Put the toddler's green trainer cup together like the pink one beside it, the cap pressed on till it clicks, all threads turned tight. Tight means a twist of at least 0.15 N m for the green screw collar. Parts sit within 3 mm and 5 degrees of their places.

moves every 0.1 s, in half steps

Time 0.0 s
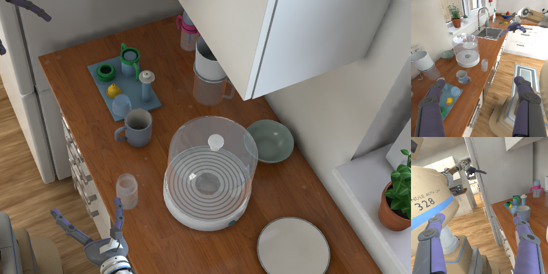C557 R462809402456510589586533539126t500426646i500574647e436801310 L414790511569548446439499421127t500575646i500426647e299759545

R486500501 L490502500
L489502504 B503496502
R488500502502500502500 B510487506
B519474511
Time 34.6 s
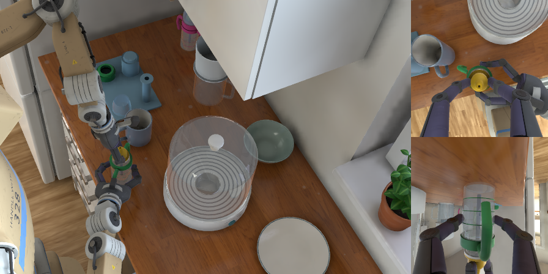C557 R474869464510538592401500511052t500463646i500532646e466837341 L474850465525597506524500403029t500522646i500478647e431753499

L493494495t500503500i500497500
L489474494t500505500i500495500
L485450499500498500500t500517500i500483500
L480436524496484501500t500519500i500481500
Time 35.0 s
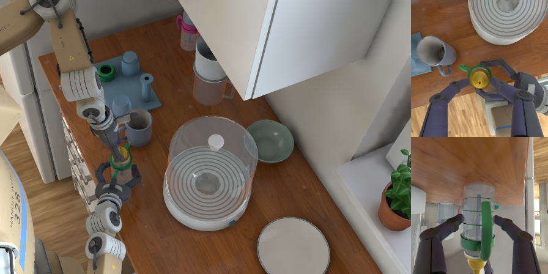C557 R474869464510538592401500511052t500463646i500532646e466837341 L474845465526597506524500403043t500530646i500471647e429749500

L476436554491466504500
L474456583487448505500
L474480601485438505500
L473498608485432505500i500499500
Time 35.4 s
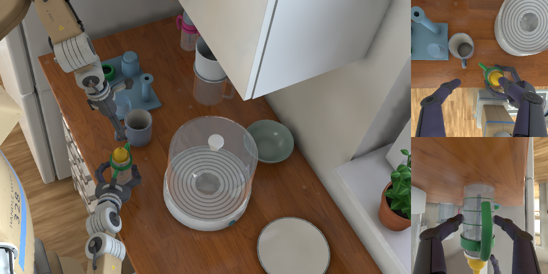C557 R474869464510538592401500511052t500463646i500532646e466837341 L470835481522597505554493416072t500544646i500456647e417746513

L474506603483428506500
L476510601485424505500
L477514597487422507500
L476518593487422507500e495530517
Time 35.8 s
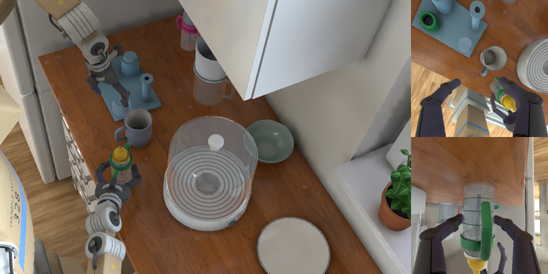C557 R474869464510538592401500511052t500463646i500532646e466837341 L465837503516599504589488456072t500544646i500456647e405752526

L478520590487422507500
L478522590489422506500
L477526588491422508500
L475532589493420507500
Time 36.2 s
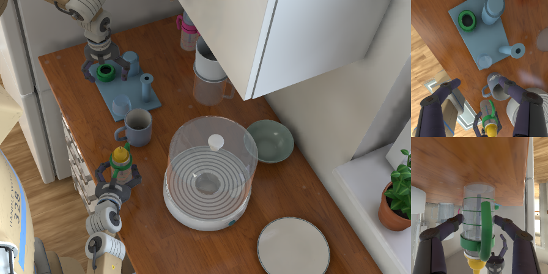C557 R474869464510538592401500511052t500463646i500532646e466837341 L462841523509600501599491511072t500544646i500456647e399757531

L475538587493422507500
L473544585494426509500
L472550583496430511500
L474558573498436509500
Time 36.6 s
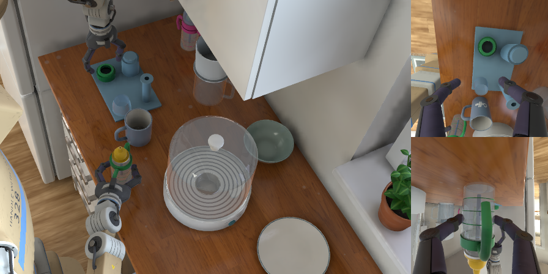C557 R474869464510538592401500511052t500463646i500532646e466837341 L457850542502600499579499561072t500544646i500456647e399764533

L477564556498448509500
L478566533497462507500
L482562510499474506500
L482552489499488504500
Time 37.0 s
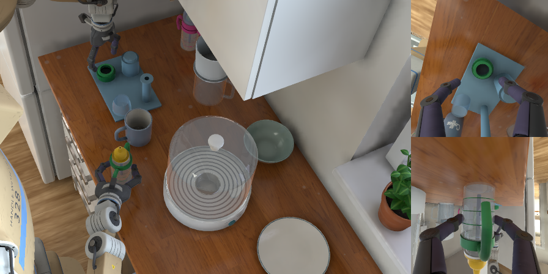C557 R474869464510538592401500511052t500463646i500532646e466837341 L456862555499600498555502583072t500544646i500456647e404772532

L483540477499496504500
L483526469
hold
L480510461
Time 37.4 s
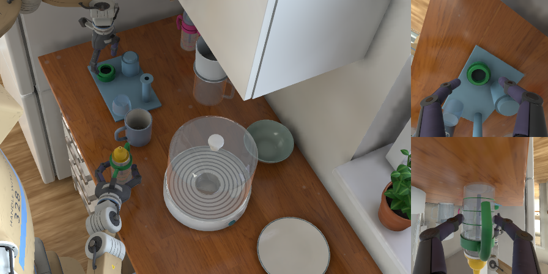C557 R474869464510538592401500511052t500463646i500532646e466837341 L456866556499600499551501586072t500544646i500456647e406775531

hold
hold
hold
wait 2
L481510455
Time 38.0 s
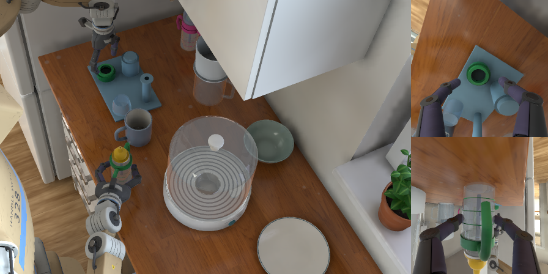C557 R474869464510538592401500511052t500463646i500532646e466837341 L456866556499600500551501586072t500544646i500456647e405775532

L483510455
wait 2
L479510459
hold
L479520459
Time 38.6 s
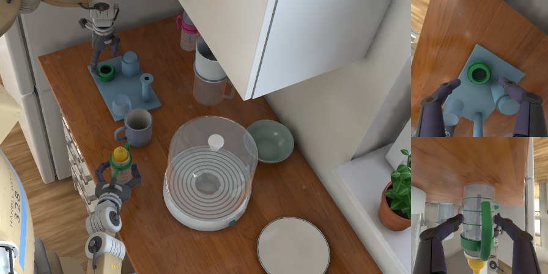C557 R474869464510538592401500511052t500463646i500532646e466837341 L456866556499600500551501586072t500544646i500456647e405775532

L477536460
L477550460
L477554460
L480546461
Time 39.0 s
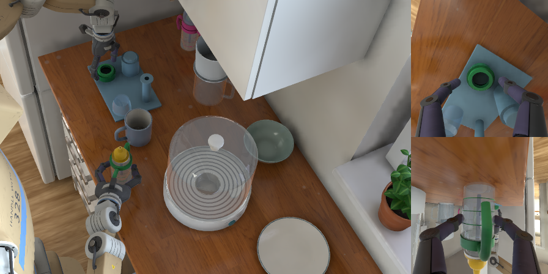C557 R474869464510538592401500511052t500463646i500532646e466837341 L456874555499600499551501586072t500544646i500456647e406779531

L480536461
L482524461
hold
L479510459
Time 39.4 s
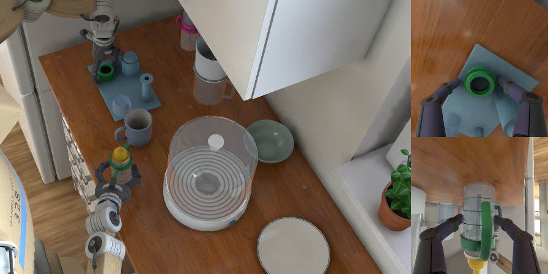C557 R474869464510538592401500511052t500463646i500532646e466837341 L456878556499600500551501586072t500544646i500456647e407782530

hold
Lt500498500i500502500
Lt500488500i500512500
Lt500488500
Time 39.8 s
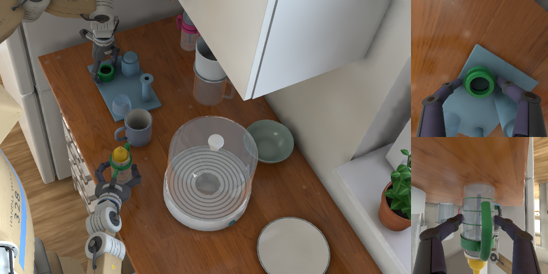C557 R474869464510538592401500511052t500463646i500532646e466837341 L456878556499600500551500586059t500538646i500462647e407782531

Lt500489500i500512500
Lt500498499i500505499
Lt500491498i500516497
Lt500484496i500525493
L481490455493504504500t500482496i500526493
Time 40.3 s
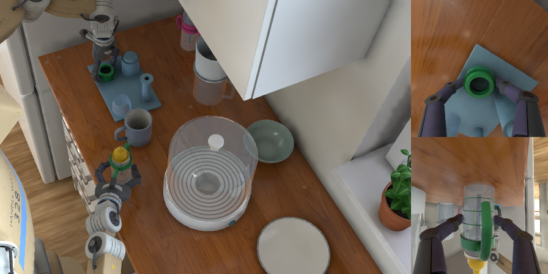C557 R474869464510538592401500511052t500463646i500532646e466837341 L456877556499600500551501586053t500535646i500466646e407782531

L482460453495496505500t500480495i500527492
L486432440495482505500i500527493
L490418420497470505500e532464479
L496416401497458505500e536456476
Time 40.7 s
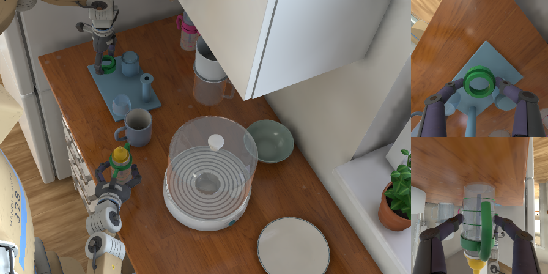C557 R474869464510538592401500511052t500463646i500532646e466837341 L457861551501600501529499596053t500535646i500466646e403774533

L499424388497448505500e547452468
L502434381497440505500e559452459
L501444377497434507500e564456454
L503452377497428507500e571458447
